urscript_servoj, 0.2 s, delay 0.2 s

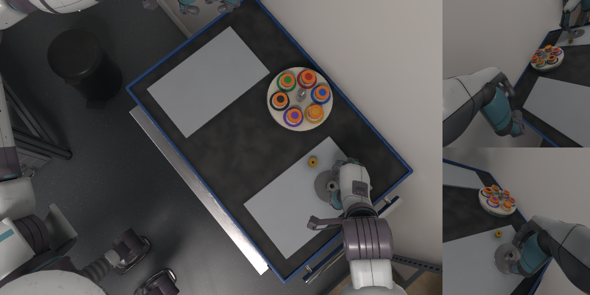R joints 139 55 -96 110 85 -58 25, 755 -159 59, 0 0 -100, 83 55 0, 42, tips 21 27 153, 34 89 155, 9 89 155. L joints 146 66 -95 94 104 -68 -7, 773 376 154, 0 0 -100, -82 58 0, 25, tips 24 -27 133, 25 -90 135, 9 -54 93. Torso joints 333. Base. Camera 486 -25 1042, 10 13 -99, 77 -63 0
servoj([2.4206, 0.9530, -1.6789, 1.9139, 1.4863, -1.0194, 0.4397]) # right
rq_move(165) # right
set_thumb([0.021, 0.027, 0.153]) # right
set_index([0.034, 0.089, 0.155]) # right
set_middle([0.009, 0.089, 0.155]) # right
servoj([2.5404, 1.1545, -1.6512, 1.6443, 1.8130, -1.1865, -0.1138]) # left
rq_move(201) # left
set_thumb([0.024, -0.027, 0.133]) # left
set_index([0.025, -0.090, 0.135]) # left
set_middle([0.009, -0.054, 0.093]) # left
set_torso([0.333])
set_base([0.000, 0.000, 0.0000])

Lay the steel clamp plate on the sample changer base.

servoj([2.3967, 0.9538, -1.6841, 1.9260, 1.4559, -1.0024, 0.4568]) # right
set_thumb([0.022, 0.027, 0.153]) # right
set_middle([0.009, 0.089, 0.154]) # right
rq_move(202) # left
set_thumb([0.024, -0.026, 0.133]) # left
set_index([0.026, -0.090, 0.135]) # left
set_middle([0.009, -0.054, 0.092]) # left
set_base([0.000, 0.000, -0.0001])
